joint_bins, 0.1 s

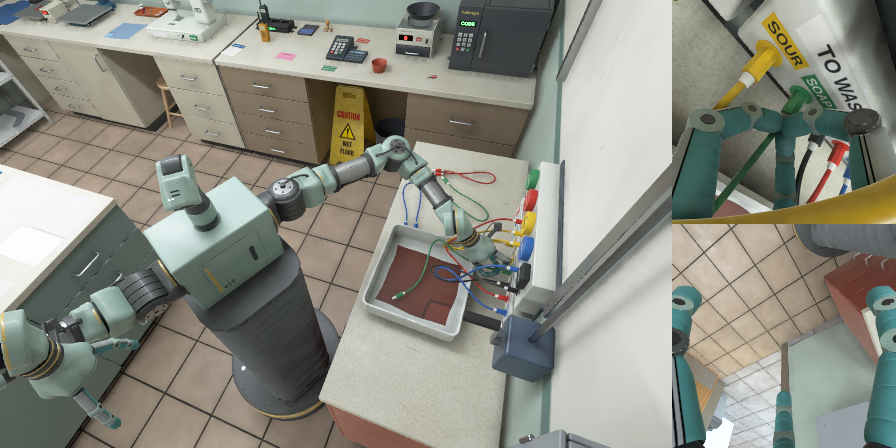R joints 163 69 -107 123 -109 161 117, 218 -345 441, 0 0 -100, 57 82 0, 142, tips 0 -82 147, 71 41 147, -71 41 147. L joints 91 81 -113 90 58 -38 -114, 543 628 106, 68 27 -68, 66 20 73, 1, tips 0 6 130, 8 -5 134, -8 -3 134. Torso joints 436. Base. Camera 679 -77 1132, -50 35 -79, 66 75 -8

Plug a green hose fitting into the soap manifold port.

129 128 128 128 128 129 128 255 128 128 128 128 128 128 128 128 128 128 129 128 129 127 128 129 0 128 128 128 128 128 128 128 128 128 128 128 128 128
